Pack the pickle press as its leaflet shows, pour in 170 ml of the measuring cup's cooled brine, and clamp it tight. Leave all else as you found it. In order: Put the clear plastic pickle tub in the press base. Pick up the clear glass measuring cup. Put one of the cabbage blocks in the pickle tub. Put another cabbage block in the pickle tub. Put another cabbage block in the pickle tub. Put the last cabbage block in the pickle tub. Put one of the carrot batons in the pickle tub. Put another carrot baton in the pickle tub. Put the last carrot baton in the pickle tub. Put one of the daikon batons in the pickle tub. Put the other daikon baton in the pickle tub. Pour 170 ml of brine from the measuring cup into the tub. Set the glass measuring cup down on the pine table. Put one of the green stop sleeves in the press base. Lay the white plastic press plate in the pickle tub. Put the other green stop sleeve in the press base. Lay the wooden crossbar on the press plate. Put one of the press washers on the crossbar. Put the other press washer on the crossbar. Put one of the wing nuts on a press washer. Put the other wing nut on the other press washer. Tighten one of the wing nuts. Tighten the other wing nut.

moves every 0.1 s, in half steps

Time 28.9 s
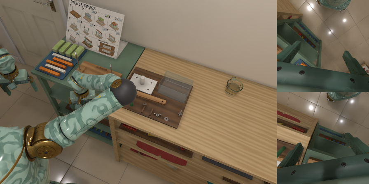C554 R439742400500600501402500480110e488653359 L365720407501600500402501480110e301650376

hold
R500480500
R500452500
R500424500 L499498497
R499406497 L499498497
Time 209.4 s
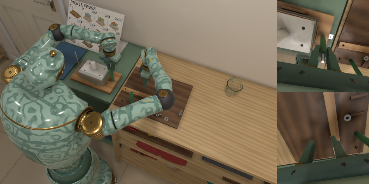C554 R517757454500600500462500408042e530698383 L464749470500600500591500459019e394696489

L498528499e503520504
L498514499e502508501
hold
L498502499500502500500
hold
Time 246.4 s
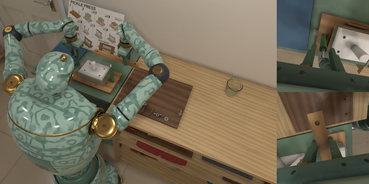C554 R488730468500600500459500409029e524684407 L409745495500600500591500459034e338696483

R489498503 L488420505500498500500
R466498513 L460442515500494500500
R440498527 L436478526500490500500
R419498536 L422524531500486500500
R411500538 L423560529500486500500
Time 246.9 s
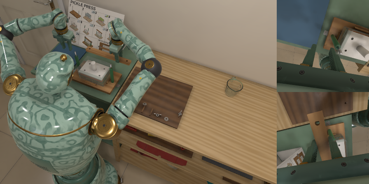C554 R474730474500600499459499409029e516683414 L395737501500600500594500467034e329692478

R411500538 L431576526500488500500
R423498533 L437580525500490500500
R441498525 L437578525502490501500
R463498514504498502500 L443570521502490501500
R484498505 L458552514500492500500
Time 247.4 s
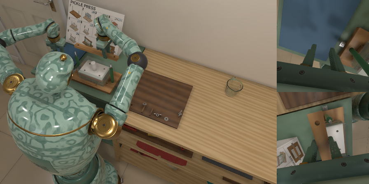C554 R458730481500600500460500409029e501683423 L379757507500600500597500476034e316703473

R498498499502500501500 L476532507
L489514503502498501500
hold
L498498499
hold
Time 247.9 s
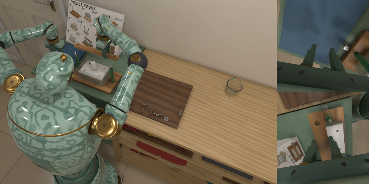C554 R458730481500600500459500409029e501684424 L377760508500600500597500478034e314706472

hold
hold
hold
hold
hold
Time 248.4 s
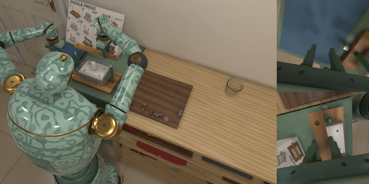C554 R458730481500600500459500409029e501684424 L377760508500600500597500478034e314706472

hold
hold
hold
hold
R488504489
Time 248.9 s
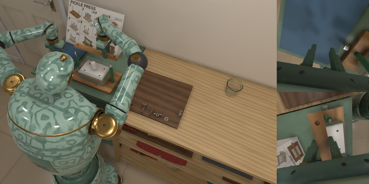C554 R458730481500600500459500409029e501684424 L377760508500600500597500478034e314706472

R477510479
R474512472
R476512473
R484516482
R492520493
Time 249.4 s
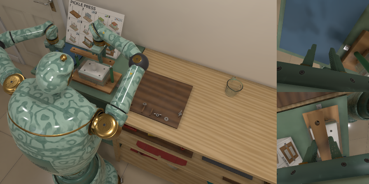C554 R453733476500600500459500409029e503685424 L377760508500600500597500478034e314706472

R498520499
R501518498
R501510498
hold
hold
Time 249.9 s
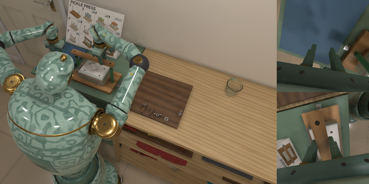C554 R453737476500600500459500409029e503688424 L377760508500600500597500478034e314706472

hold
hold
hold
hold
R499518497
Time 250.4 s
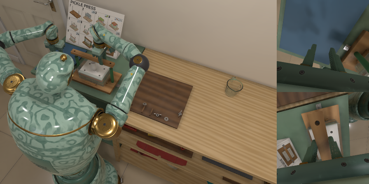C554 R453738476500600500459500409029e503688424 L377760508500600500597500478034e314706472

R499532497
R500526500
hold
hold
R499498497500500500500
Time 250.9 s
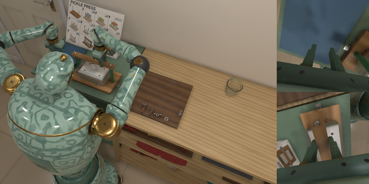C554 R453742476500600500459500409029e504691425 L377760508500600500597500478034e314706472

hold
hold
hold
hold
R500508500
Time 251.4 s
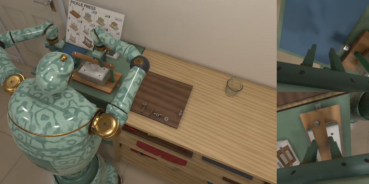C554 R453742476500600500459500409029e504691425 L377760508500600500597500478034e314706472

R500516500
R499512497
R499504497
hold
hold
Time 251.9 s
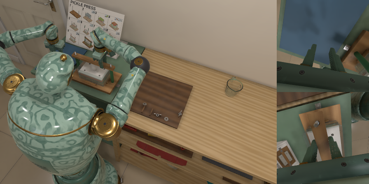C554 R453744476500600500459500409029e504692425 L377760508500600500597500478034e314706472

hold
hold
hold
hold
R501502498500500500513
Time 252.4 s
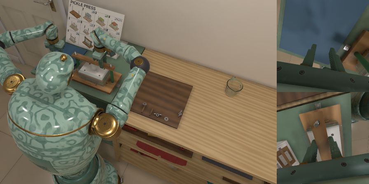C554 R453744476500600500459500409030e504692425 L377760508500600500597500478034e314706472

hold
hold
hold
R498490499 L506492497
R498464499 L521472491
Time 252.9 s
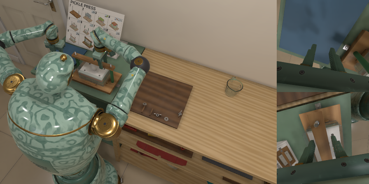C554 R452743476500600500459500409042e504692425 L378759508500600500597500478034e314705472

R507442495500492500500 L539448483
R531438485500470500500 L552430476
R554448472500448500500 L561422472
R572470464500428500500 L566416470
R581492460497418501500 L567420468e557448517
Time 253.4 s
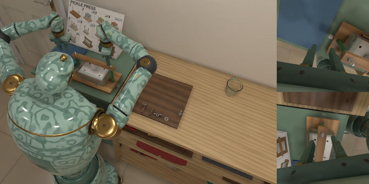C554 R465731470500600501501501400042e511683418 L393740501500600501597500478034e324697477

R586510458497414501500 L575436466
R586526458500414500500 L585456462
R586542458500412500500 L594476457
R584550459500414500500 L596492457
R584554459500414500500 L596500457
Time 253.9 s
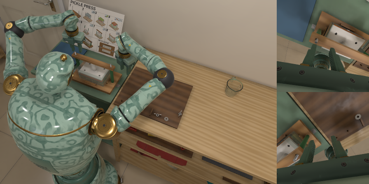C554 R485739460500600500567501426042e529686402 L414732492499600500597501478034e343689482

R585556457498412499500 L597500455
R585556457498412499500 L600500454
R582554458500414500500 L597502455
R582554458500416500500 L597502455
R576550461500422500500 L600500454
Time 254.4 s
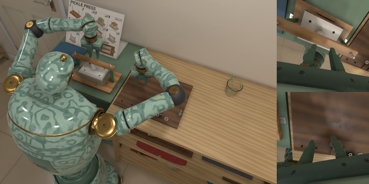C554 R508755449500600500600500497042e541693385 L440732480499600500597501477034e369687483

R559538471500440500500 L599500456
R538524480500460500500 L596500457
R516512491500480500500 L595502458501500498500
R504502497500494500500 L587500461
L569500469
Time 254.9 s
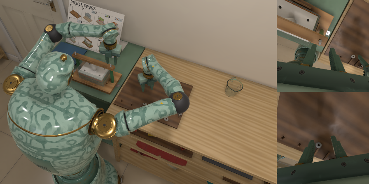C554 R517761445500600500596500529042e544696378 L468732467499600500597501477034e395687475

L544500481
L520500493
hold
hold
hold
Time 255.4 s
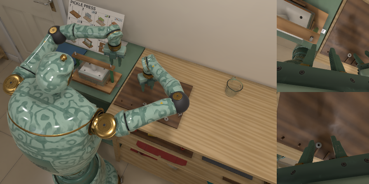C554 R517761445500600500596500529042e544696378 L472732465500600500597500478034e401687472

hold
hold
hold
L497498501
hold
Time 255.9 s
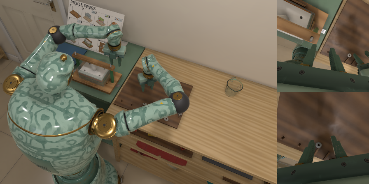C554 R517761445500600500596500529042e544696378 L472732466500600500597500478034e401687472

hold
hold
hold
hold
hold
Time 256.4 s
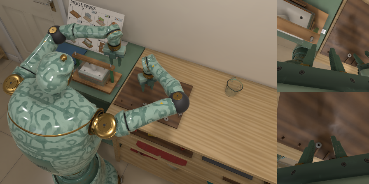C554 R517761445500600500596500529042e544696378 L472732466500600500597500478034e401687472

hold
hold
hold
hold
hold
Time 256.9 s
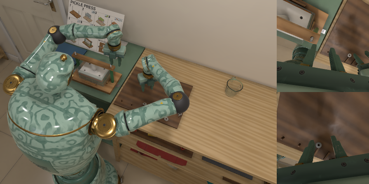C554 R517761445500600500596500529042e544696378 L472732466500600500597500478034e401687472

hold
hold
hold
hold
hold
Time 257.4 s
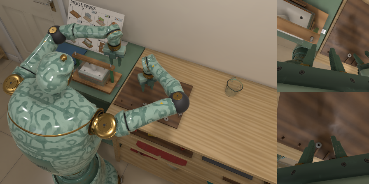C554 R517761445500600500596500529042e544696378 L472732466500600500597500478034e401687472

hold
hold
hold
hold
hold
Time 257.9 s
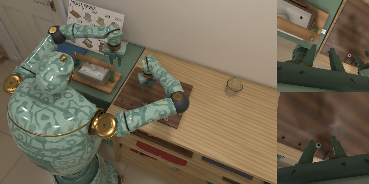C554 R517761445500600500596500529042e544696378 L472732466500600500597500478034e401687472

hold
hold
hold
hold
hold
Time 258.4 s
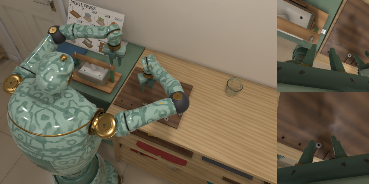C554 R517761445500600500596500529042e544696378 L472732466500600500597500478034e401687472

hold
hold
hold
hold
hold
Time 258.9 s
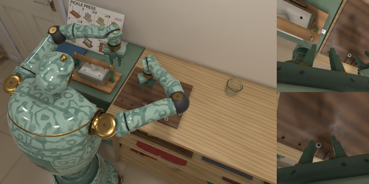C554 R517761445500600500596500529042e544696378 L472732466500600500597500478034e401687472

B499495496
B498486487
B496475478
B494466470
B492460465
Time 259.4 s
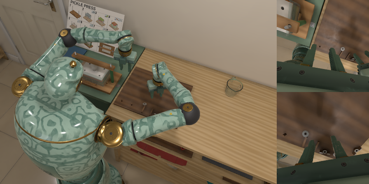C554 R533761429500600500598500522042e553696364 L489732454500600500596500470034e415687467

B491457461
B492459462
B493463467
B495471474
B497482484
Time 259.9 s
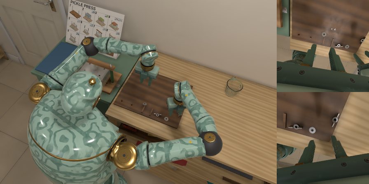C554 R554761403499600500599501511042e568696334 L513732432500600500592501460034e444687452

hold
L495500504
hold
hold
hold
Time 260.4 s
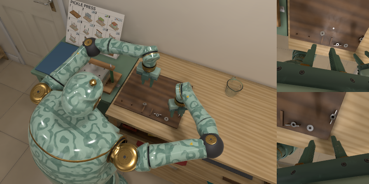C554 R555761401500600500600500510042e569696331 L515732431500600500591500459034e446687451

hold
hold
hold
hold
hold
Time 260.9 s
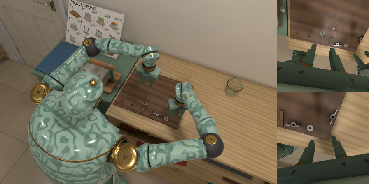C554 R555761401500600500600500510042e569696331 L515732431500600500591500459034e446687451

hold
hold
hold
hold
hold
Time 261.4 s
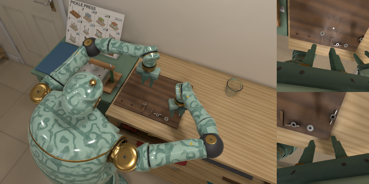C554 R555761401500600500600500510042e569696331 L515732431500600500591500459034e446687451

hold
hold
hold
hold
hold
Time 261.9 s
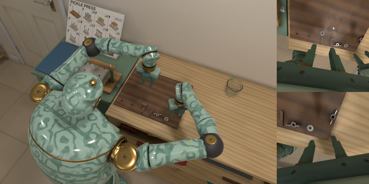C554 R555761401500600500600500510042e569696331 L515732431500600500591500459034e446687451

hold
hold
hold
hold
hold
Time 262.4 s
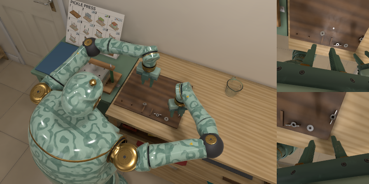C554 R555761401500600500600500510042e569696331 L515732431500600500591500459034e446687451

hold
hold
hold
hold
hold
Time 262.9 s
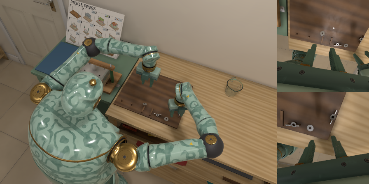C554 R555761401500600500600500510042e569696331 L515732431500600500591500459034e446687451

hold
hold
hold
hold
hold
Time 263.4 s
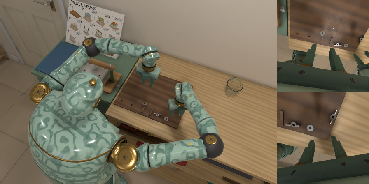C554 R555761401500600500600500510042e569696331 L515732431500600500591500459034e446687451

hold
hold
hold
hold
hold
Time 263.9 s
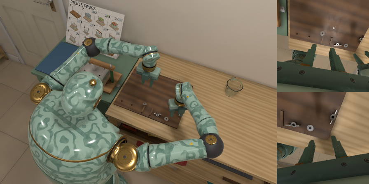C554 R555761401500600500600500510042e569696331 L515732431500600500591500459034e446687451

hold
hold
hold
hold
hold
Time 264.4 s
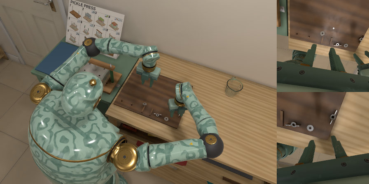C554 R555761401500600500600500510042e569696331 L515732431500600500591500459034e446687451

hold
hold
hold
hold
hold
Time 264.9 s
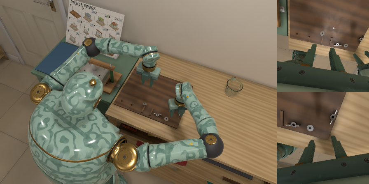C554 R555761401500600500600500510042e569696331 L515732431500600500591500459034e446687451

hold
hold
hold
hold
hold
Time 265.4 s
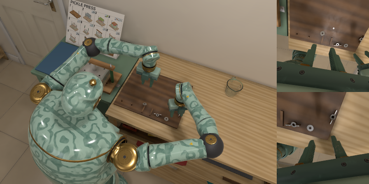C554 R555761401500600500600500510042e569696331 L515732431500600500591500459034e446687451

hold
hold
hold
hold
hold
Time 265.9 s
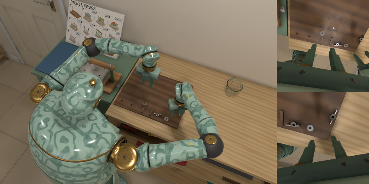C554 R555761401500600500600500510042e569696331 L515732431500600500591500459034e446687451

hold
hold
hold
hold
hold
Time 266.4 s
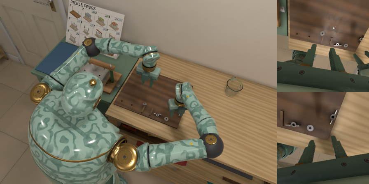C554 R555761401500600500600500510042e569696331 L515732431500600500591500459034e446687451

hold
hold
hold
hold
hold
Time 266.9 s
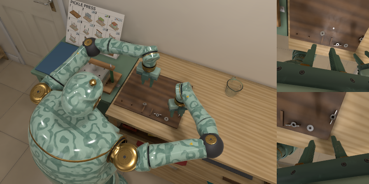C554 R555761401500600500600500510042e569696331 L515732431500600500591500459034e446687451

L498522499
L497548496
L496570495
L496582495
L496586495
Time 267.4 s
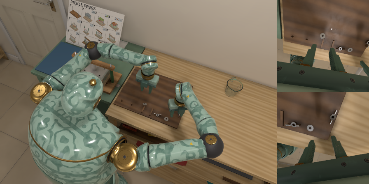C554 R555761401500600500600500510042e569696331 L514746430500600500591500459034e446695454

L496580495
L497562496
L497540496
L499518497
L498506499
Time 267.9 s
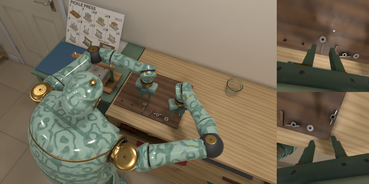C554 R555761401500600500600500510042e569696331 L514761429500600500591500459034e447704456

hold
hold
hold
hold
hold
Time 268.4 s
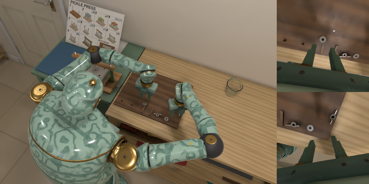C554 R555761401500600500600500510042e569696331 L514761429500600500591500459034e447704456

L501498498
hold
hold
hold
hold
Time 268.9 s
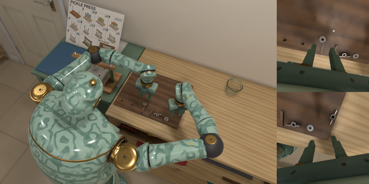C554 R555761401500600500600500510042e569696331 L514760429500600500591500459034e447704456

hold
hold
hold
hold
hold
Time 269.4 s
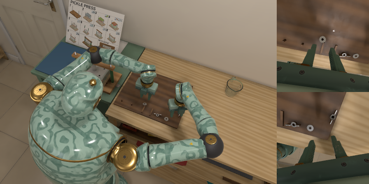C554 R555761401500600500600500510042e569696331 L514761429500600500591500459034e447704456

hold
hold
hold
hold
hold
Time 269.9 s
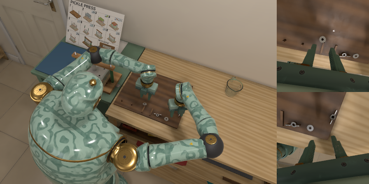C554 R555761401500600500600500510042e569696331 L514761429500600500591500459034e447704456

L498524499
L498552499
L497568501500502500500
L497568501
L498550499
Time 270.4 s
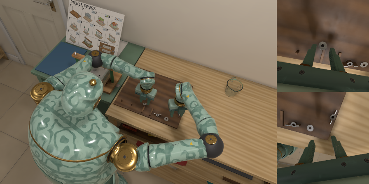C554 R555761401500600500600500510042e569696331 L514773429500600500591500458034e447712456

L498532499
L498518499
L498514499
L498508499
hold
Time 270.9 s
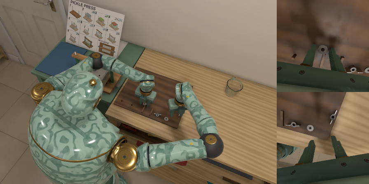C554 R555761401500600500600500510042e569696331 L514779429500600500591500458034e447715456

hold
hold
hold
hold
hold
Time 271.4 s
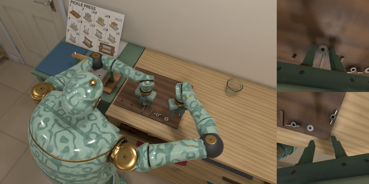C554 R555761401500600500600500510042e569696331 L514779429500600500591500459034e447715456

hold
hold
hold
hold
hold
